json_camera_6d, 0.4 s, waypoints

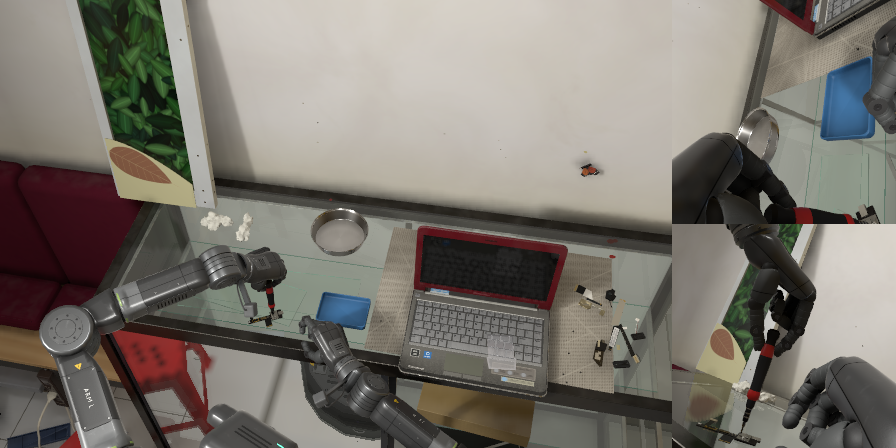R -78 257 1620, -60 0 80, -15 -98 -11, 6, tips 17 32 106, 18 62 107, 7 44 75, -10 40 66, -21 39 60. L -153 139 1619, -10 42 90, -87 41 -29, 3, tips 15 -34 124, 17 -58 125, 7 -45 63, -10 -43 56, -22 -41 51. Camera 1422, -5 -66 -75
{"right": {"position": [-0.078, 0.257, 1.620], "rotation": [-0.787, 0.191, -0.587, -0.155, -0.982, -0.111], "gripper": 0.006, "thumb": [0.017, 0.032, 0.106], "index": [0.018, 0.062, 0.107], "middle": [0.007, 0.044, 0.075], "ring": [-0.010, 0.040, 0.066], "little": [-0.021, 0.039, 0.060]}, "left": {"position": [-0.153, 0.139, 1.619], "rotation": [0.486, 0.809, -0.329, -0.868, 0.406, -0.285], "gripper": 0.003, "thumb": [0.015, -0.034, 0.124], "index": [0.017, -0.058, 0.125], "middle": [0.007, -0.045, 0.063], "ring": [-0.010, -0.043, 0.056], "little": [-0.022, -0.041, 0.051]}}

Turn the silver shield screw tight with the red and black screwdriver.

{"right": {"position": [-0.077, 0.256, 1.620], "rotation": [-0.787, 0.190, -0.587, -0.154, -0.982, -0.111], "gripper": 0.006, "thumb": [0.017, 0.032, 0.106], "index": [0.018, 0.062, 0.107], "middle": [0.007, 0.044, 0.075], "ring": [-0.010, 0.040, 0.066], "little": [-0.021, 0.039, 0.059]}, "left": {"position": [-0.156, 0.140, 1.617], "rotation": [0.910, 0.415, 0.000, -0.332, 0.728, -0.600], "gripper": 0.000, "thumb": [0.017, -0.047, 0.120], "index": [0.018, -0.046, 0.120], "middle": [0.007, -0.045, 0.064], "ring": [-0.010, -0.043, 0.056], "little": [-0.022, -0.041, 0.051]}}
